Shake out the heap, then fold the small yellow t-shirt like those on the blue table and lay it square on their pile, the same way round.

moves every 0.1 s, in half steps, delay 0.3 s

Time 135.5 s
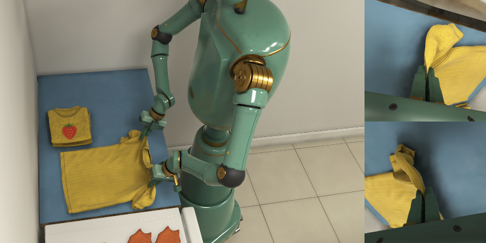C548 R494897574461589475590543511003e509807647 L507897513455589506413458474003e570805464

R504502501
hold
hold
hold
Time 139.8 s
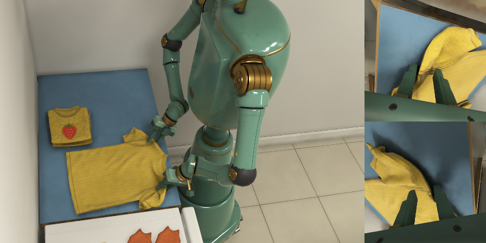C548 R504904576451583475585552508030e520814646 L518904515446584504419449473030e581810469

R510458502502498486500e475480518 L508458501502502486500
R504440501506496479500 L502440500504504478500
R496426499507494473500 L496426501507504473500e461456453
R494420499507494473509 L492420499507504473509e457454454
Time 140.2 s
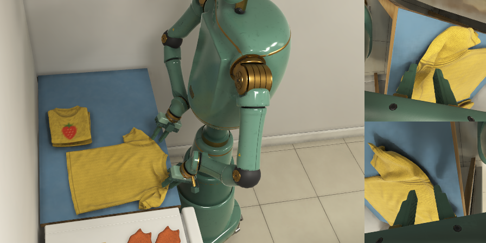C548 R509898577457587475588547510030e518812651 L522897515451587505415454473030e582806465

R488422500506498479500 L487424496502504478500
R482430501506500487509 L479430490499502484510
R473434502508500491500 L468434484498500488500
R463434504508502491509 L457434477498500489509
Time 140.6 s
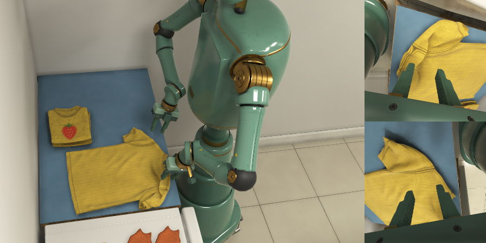C548 R507882577473594478594530514039e508804655 L520882515467594509408470475039e575798456

R457434505508502491500 L448434471498500489500
R450436506508502491509e457452501 L441434468496500489509
R446438507508502491500 L435436465496500489500
R444438509508502491509 L433438462496502489509
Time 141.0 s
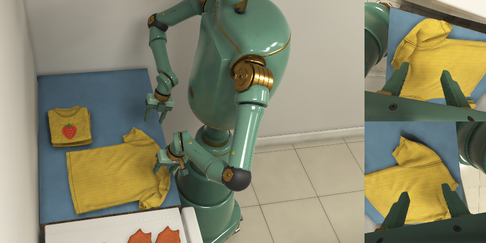C548 R500868578479596483596523515057e501797657 L512868511475596508406477476056e568791452

R442440508508502491500 L432440460498502489500
R442444508508502491509 L430444458498500489509
R444446509508502491500 L430446458498500489500
R446450509508502491508 L434450460496500489509
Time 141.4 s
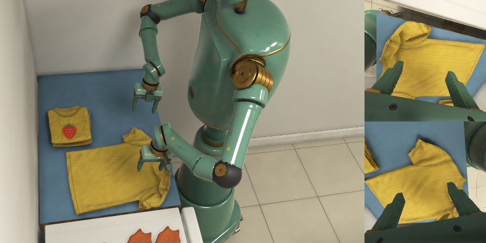C548 R489855580485598488598516514075e493787657 L499855503482598506404484478074e559785450

R448454509507502493500 L437452463496500489500
R452458508507502493509 L441458466496500489509
R458462507508502491500 L448462469497500491500
R464468506508502491509 L458468473497500491509
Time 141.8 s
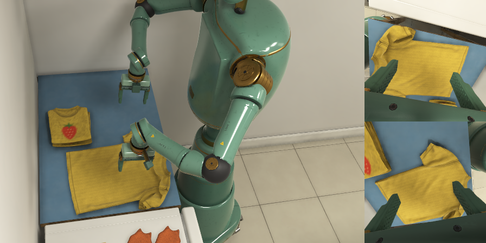C548 R477844582491599493599510513092e488778656 L484844494490599503403491478092e549779451

R473476506507502493500 L469474479495500491500
R481482505505502493500 L478482486495500491500
R491490503 L489490492497500493500
R498494502502500498500
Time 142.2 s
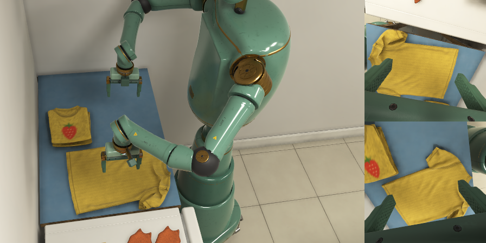C548 R469837583497600498599503512110e485772654 L475837488497600501402498479110e541776454

hold
hold
L508506501500486500497
L515514505500474500494
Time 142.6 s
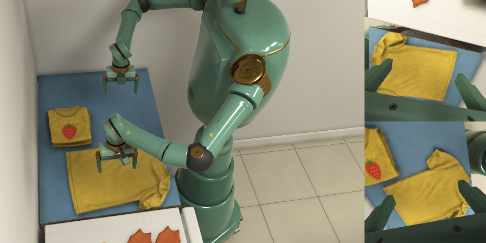C548 R468836583500600500599500512110e484770653 L473836487501600500402501479110e538775455

L523522508500468502500
L527524509500468502497
L529528511500468500500
R500500500 L533532512500468500497
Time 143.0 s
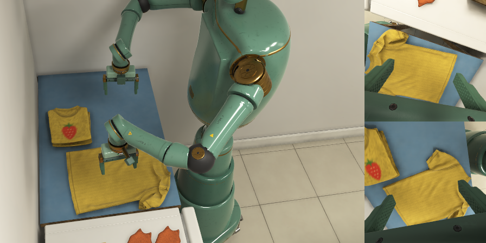C548 R468836583500600500599500512110e484771653 L476839488500600500407500464104e540776455

L536534512500466500500
L538536513500466500497
L540538515500468500500
L542540515500468500497
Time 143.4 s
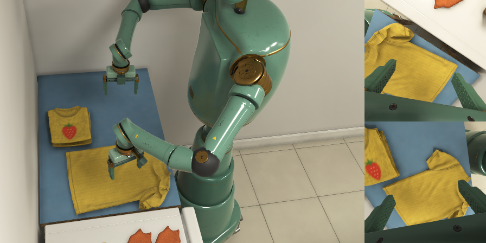C548 R468836583500600500599500512110e484771653 L483845490500600500418500443098e544778453

L544542516500468500500
L544542516500468502496
L546542516500468502500
L546542516500468500497
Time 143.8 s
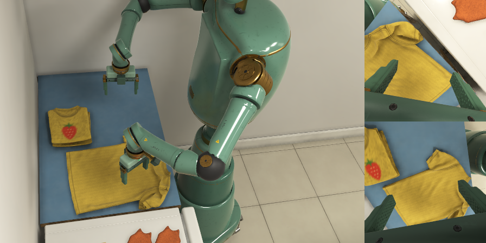C548 R468836583500600500599500512110e484771653 L491854493500600500434500425092e549782453

L544542516500468500500
L544542516500468500497
L542540515500468500500
L542538513500468500497
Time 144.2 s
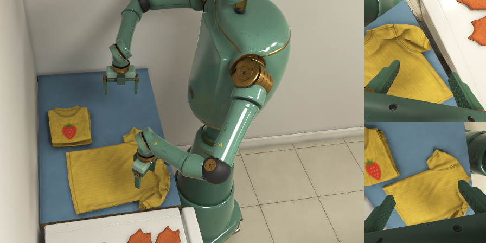C548 R468836583500600500599500512110e484771653 L500863497500600500454500411085e554786453

L540538513500468502500
L536536512500468502497
L532532514502468500500
L531528511500468500497
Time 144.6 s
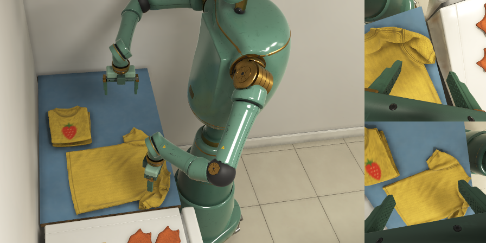C548 R468836583500600500599500512110e484771653 L509872500500600499477499403079e558790454

L527524509500468500500
L523520508500468500497
L517516507500468502500
L513512504500470502500
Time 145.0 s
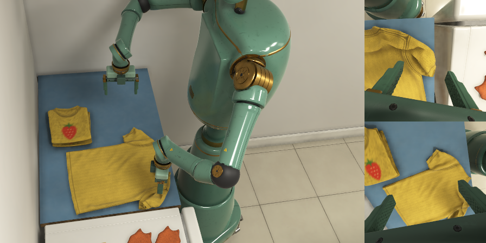C548 R468836583500600500599500512110e484771653 L516878502500600500500500400073e562793455

L508506503500480500500
hold
hold
hold
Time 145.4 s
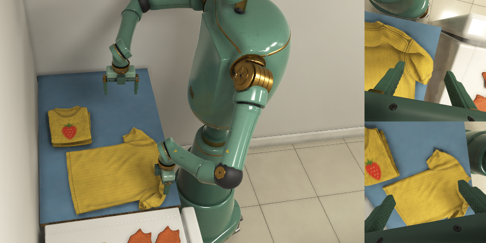C548 R468836583500600500599500512110e484771653 L518881503500600499521499402070e564795456

hold
R502504500
R502510500e498508502 L500498500e497502493
R500516500e496512501 Le498508489
R500522502e496518501 Le500512490
R500524500e498522502 Le502514490
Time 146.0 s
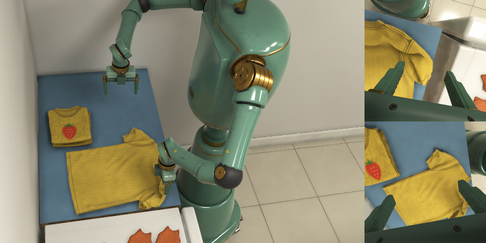C548 R468837583500600500599500512110e484771653 L518881503500600499521499402070e564796456

R500530500e496528499 Le500518488
R500534500e496532501 L500498500e498520488
R500536500e496534501 Le498522486
R500538500e496536501 L500498500e498524486
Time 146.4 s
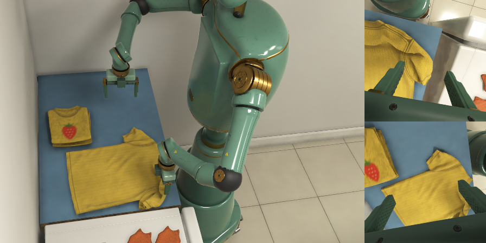C548 R468842583500600500599500512110e483776653 L518881503500600499521499402070e564799453

R502542500e496540501 Le496526487
R502544500e496542501 L500498500500500500500e496524487
R500544502e496540501 Le496524487
R500544502e496540501 L500500500e494524489
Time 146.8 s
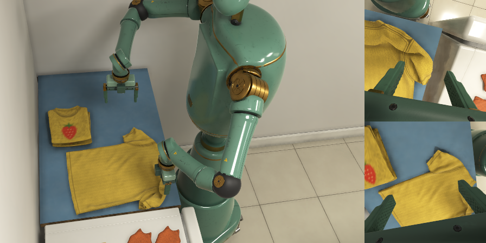C548 R468850583500600500599500512110e482784653 L518880503500600499521499402070e564804451

R500542500e494540501 Le494524489
R502542500e494540501 L500500502e494526489
R500540500e494538501 Le494526489
R500536500e492536501 Le492524488
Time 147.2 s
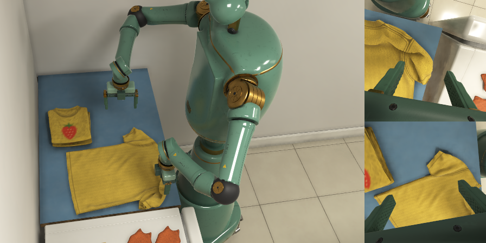C548 R468860583500600500599500512110e481793653 L518880503500600500521500402070e563809448

R502532500e492534501 Le491524490
R502528500e494530501 L500502500e493520491
R500524500e494524499 Le495516493
R500520500e496518499 Le495512495
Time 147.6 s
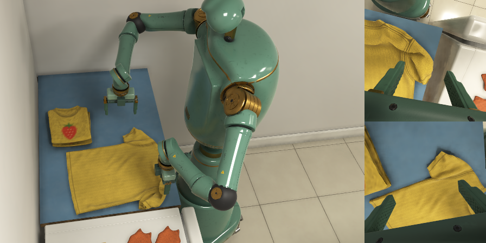C548 R468868583500600500599500512110e480800653 L518880503500600499521500402070e561814446

R502514500e496512499
R500508500
hold
hold
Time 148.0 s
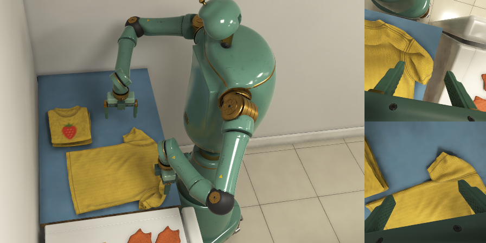C548 R468873583500600500599500512110e479804653 L518881503500600499521499402070e560817445

R502500500
hold
hold
R505500509500514500496 L496506497500498500494
R509498516500528500492 L493510495500498500489
